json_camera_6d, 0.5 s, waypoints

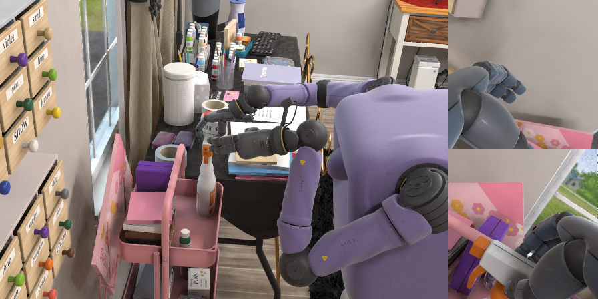R -50 -28 1799, -32 89 32, -94 -33 -3, 19, tips 16 23 105, 26 57 106, 7 57 106. L 16 -27 1381, -52 -7 85, 82 -31 47, 83, tips 17 11 104, 26 -92 107, 7 -92 107. Camera 1817, 5 -87 -50
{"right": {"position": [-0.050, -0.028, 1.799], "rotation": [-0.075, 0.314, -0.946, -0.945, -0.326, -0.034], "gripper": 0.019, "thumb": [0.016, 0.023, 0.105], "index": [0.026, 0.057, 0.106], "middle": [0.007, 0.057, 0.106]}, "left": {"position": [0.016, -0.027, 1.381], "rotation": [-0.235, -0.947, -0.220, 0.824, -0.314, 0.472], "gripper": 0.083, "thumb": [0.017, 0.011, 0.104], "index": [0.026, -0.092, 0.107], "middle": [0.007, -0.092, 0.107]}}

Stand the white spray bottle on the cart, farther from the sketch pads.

{"right": {"position": [-0.050, -0.028, 1.799], "rotation": [-0.075, 0.313, -0.947, -0.944, -0.327, -0.034], "gripper": 0.037, "thumb": [0.017, 0.010, 0.105], "index": [0.026, 0.070, 0.106], "middle": [0.007, 0.068, 0.106]}, "left": {"position": [0.016, -0.027, 1.381], "rotation": [-0.234, -0.947, -0.221, 0.824, -0.314, 0.472], "gripper": 0.083, "thumb": [0.017, 0.011, 0.104], "index": [0.026, -0.092, 0.107], "middle": [0.007, -0.092, 0.107]}}
